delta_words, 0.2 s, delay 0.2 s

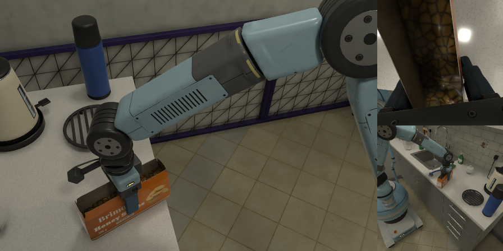R -137 704 461, 0 100 0, -57 0 82, 58. Camera 761, 1 71 70, 100 -1 0

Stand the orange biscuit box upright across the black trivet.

R up 21 near 1 close 2
